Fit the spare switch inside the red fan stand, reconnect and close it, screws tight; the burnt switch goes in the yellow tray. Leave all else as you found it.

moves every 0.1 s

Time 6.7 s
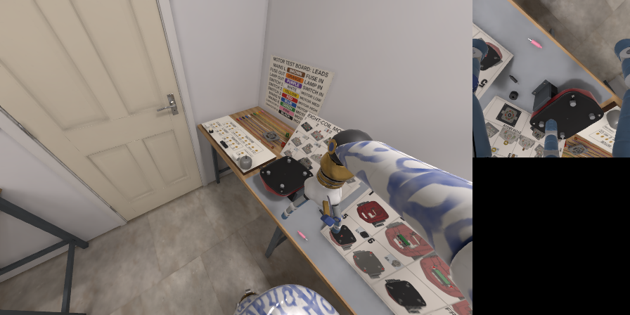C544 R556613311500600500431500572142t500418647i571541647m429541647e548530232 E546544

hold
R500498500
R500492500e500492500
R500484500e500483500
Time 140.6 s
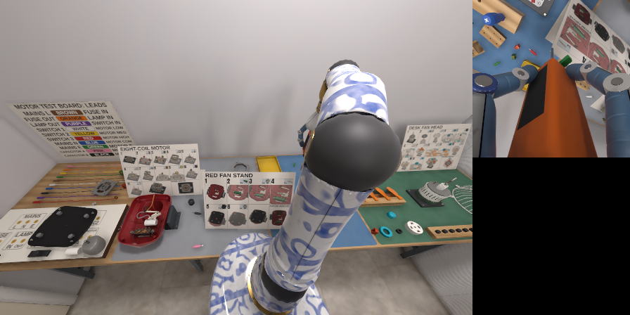C545 R571597361500600499400500492041t500474646i524513646m471515646e535532288 E485545

R554512514501496499500e523511529
R553517514500496499500
R553519513500495499500
R552519513501495499500
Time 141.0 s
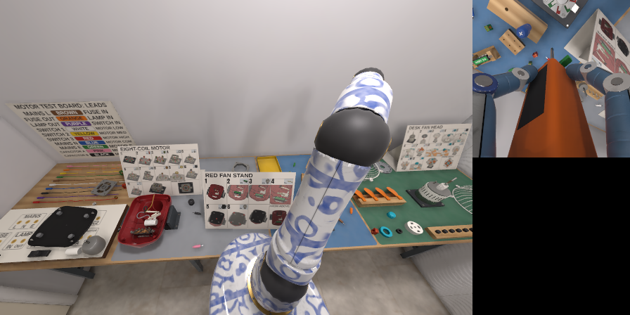C545 R594604367500600499401500485041t500474646i524513646m471515646e545538302 E485545

R552519513501496499500
R552522513501496499500
R547528512500495499500
R540534510500495499500
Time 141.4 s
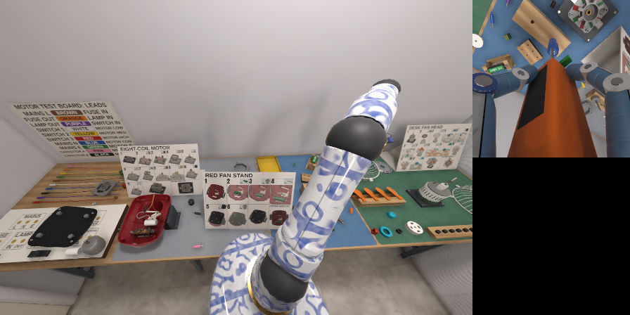C545 R615614372500600499402500479041t500474646i524513646m471515646e559549313 E485545

R533542509501496499500
R528547508501496499500
R522548507501496499500
R516547505
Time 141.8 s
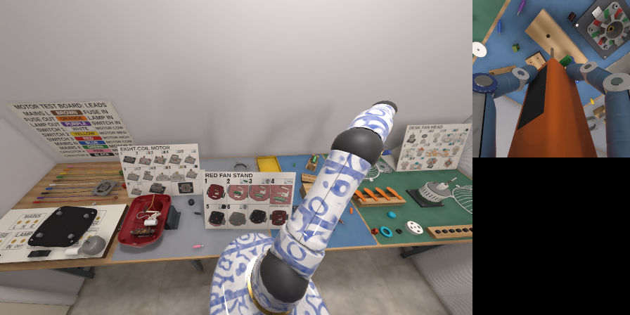C545 R627634375500600499404500473041t500474646i524513646m471515646e569560319 E485545

R509536502501499499500
R503523501
R499510501
R499503500
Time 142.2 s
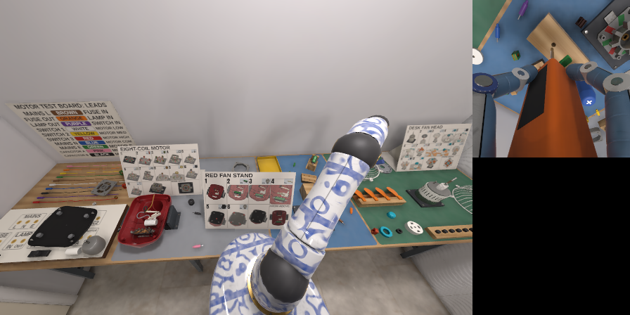C545 R630645376500600500404500472041t500474646i524513646m471515646e571564321 E485545

hold
hold
R500501500
R499505500
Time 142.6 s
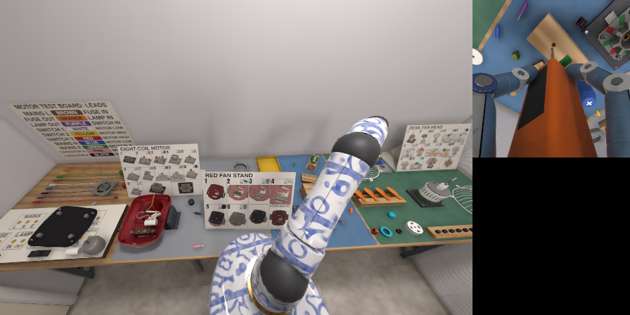C545 R630646376501600500404501472041t500474646i524513646m471515646e571564321 E485545

R499510500
R499514499
R499515499
R499514500
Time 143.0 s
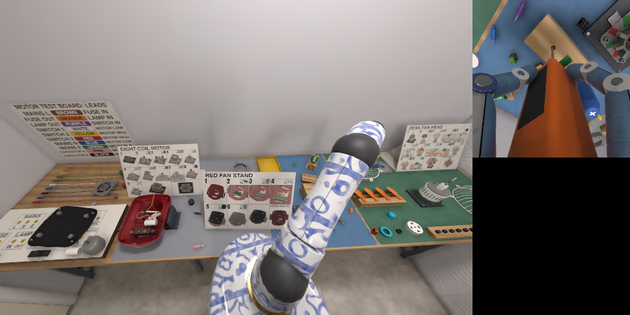C545 R629651376501600500404501472041t500474646i524513646m471515646e572565322 E485545

R500514500
R500516500
R500519500
R500521500
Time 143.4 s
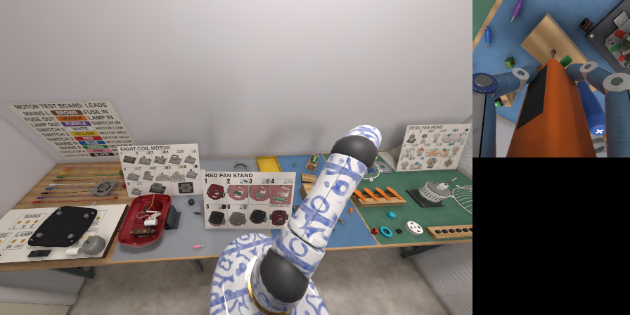C545 R629659376500600500404500472041t500474646i524513646m471515646e573568323 E485545

R501520500
R501517500
R500511500
R500505500
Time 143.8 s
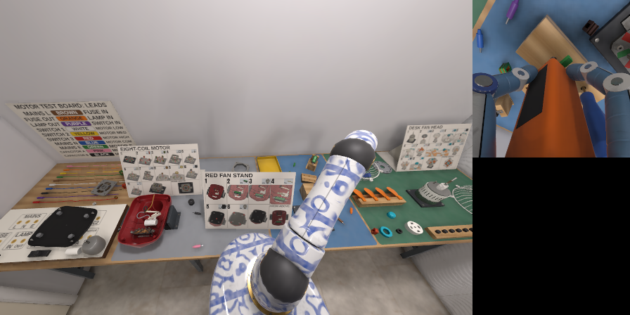C545 R629667376500600499404500472041t500474646i524514646m471515646e574571324 E485545

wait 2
R500499500
hold
R500500500500500500500t500514494i481490491m520490492
Rt500505498i493496498m507496498
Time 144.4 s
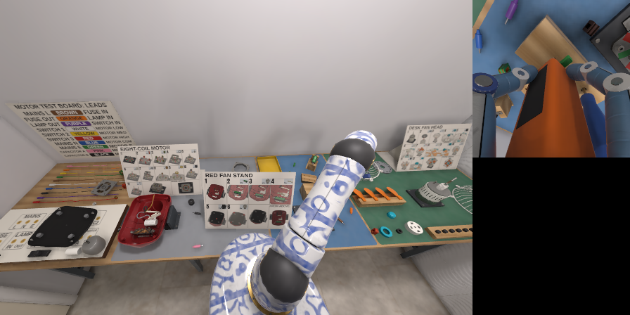C545 R629668376500600499404500472041t500474646i524514646m471515646e575571325 E485545

Rt500499500i501500500m499500500
Rt500499500i501501500m499500500
Rt500498500i501501500m499501500
Rt500498500i501501500m499501500
Rt500493500i505503500m496503500
Rt500490500i509505500m493505500
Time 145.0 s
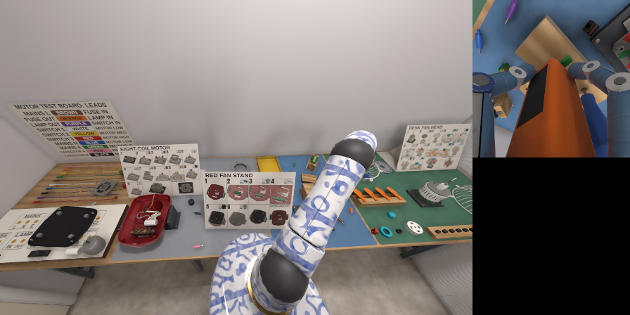C545 R629668376500600500404500472049t500469646i527516646m468517647e575571325 E485545

Rt500491500i507504500m494504500
Rm498502500
Rm501500500
Rm502499500
R500498500
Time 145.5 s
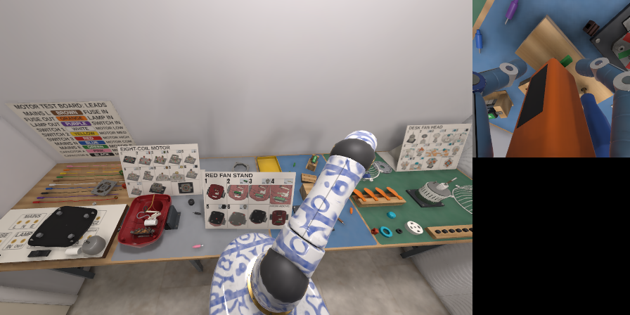C545 R629668376500600500404500472064t500461646i534519647m464520647e575571325 E485545

R500491500
R500481500
R500466499
R500452499
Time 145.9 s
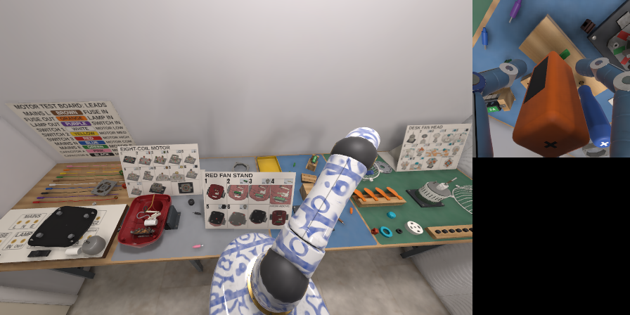C545 R629659376501600500404501472063t500461646i534519647m465520647e573567323 E485545

R499446500e491485494
R499448500
R499460500
R500474499
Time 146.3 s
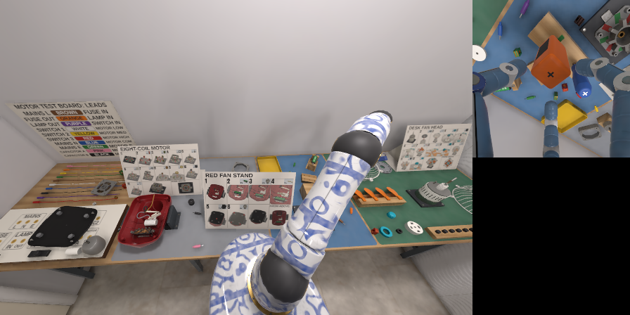C545 R629638376501600500404501472063t500461646i534520647m465520647e570562320 E485545

R501488500
hold
R500500500
hold
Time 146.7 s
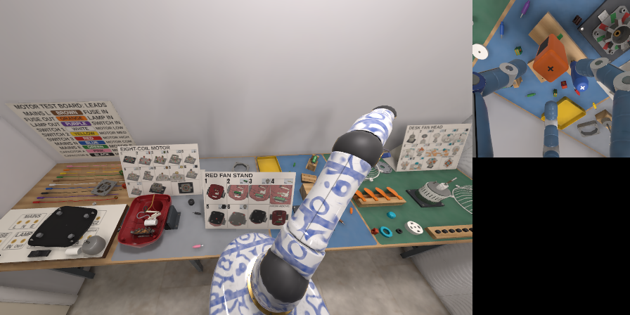C545 R629635376500600500404500472063t500461646i534520647m465520647e570561320 E485545

Rt500497500i503502500m498501500
R500500500500505501500
R501500499500513502500t500497500
R502500498501525503500m499501500
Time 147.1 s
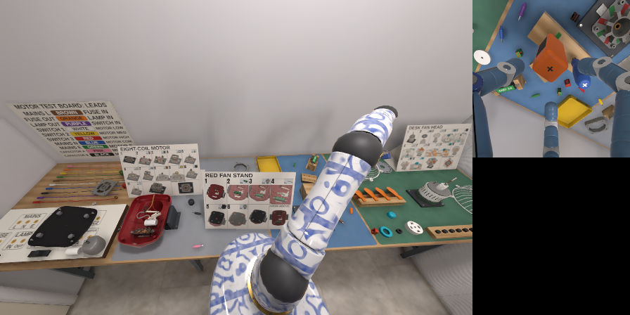C545 R629635375499600500401499485068t500458646i537521646m464521647e571562320 E485545

R503500497501534503500
R503499496501540504500
R503499496501542505500
R503499496501543505500
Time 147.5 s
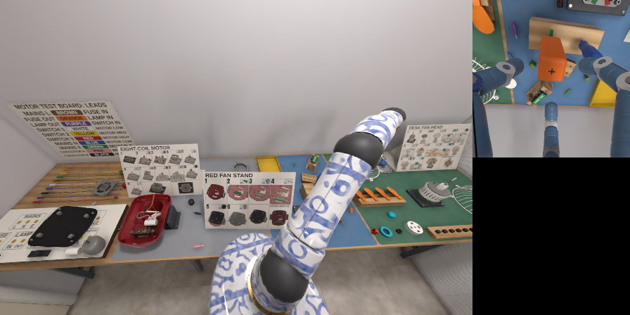C545 R631635374493600504410493544069t500457646i537521646m463521647e572563320 E485545

R503500496501543505500
R503499496501543505500
R503499495501543505500
R503500495500543505500
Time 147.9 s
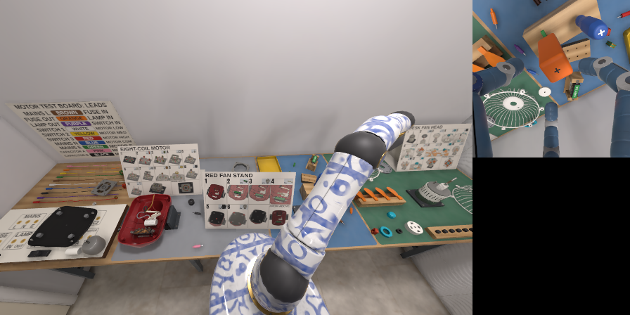C545 R632635372491599510456487589069t500457646i537521646m463521647e571562319 E485545

R503500496500542504500e493496502
R503499496501543504500
R502499496501543505500
R503499495501542505500
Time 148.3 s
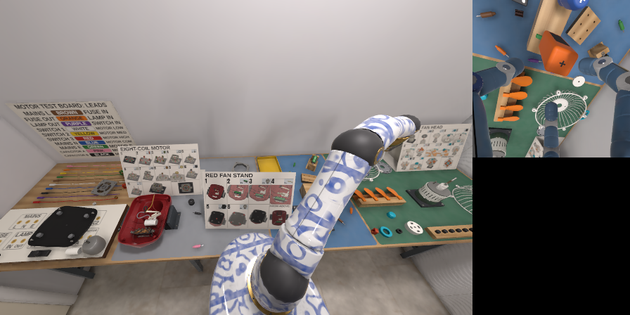C545 R633635371493598516519485597069t500457646i537521646m463521647e569559319 E485545

R503500496501543505500
R502499497501543504500
R503499496501542505500
R503500496500542507500
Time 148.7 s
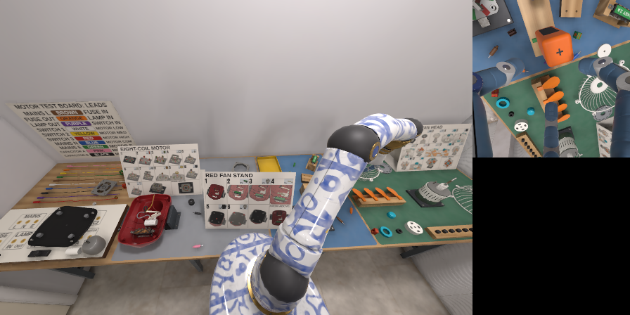C545 R635635369498598521574488566069t500457646i537521646m463521647e565557319 E485545

R503500496500542509500
R502500496500542511500e499505506
R503499496501541513500e502506505
R503499497501540513500
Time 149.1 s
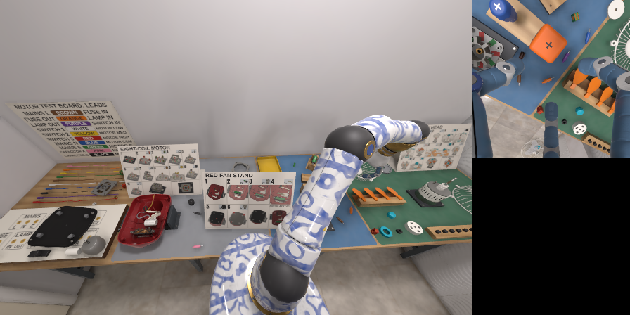C545 R636635367495597523599503510069t500457646i537521646m463521647e565559321 E485545

R504500496501540513500
R503500496501541514500
R503499495501541514500
R503500495501541514500
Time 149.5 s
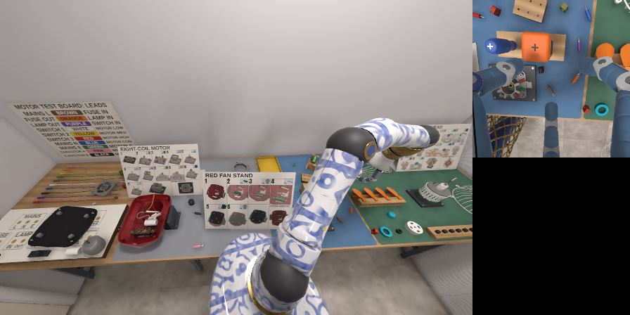C545 R637635366491596528588520458069t500457646i537521646m463521647e566560321 E485545

R503500496500541514500
R503500496500541514500
R503500496501541513500
R502499496501540513500e494499503
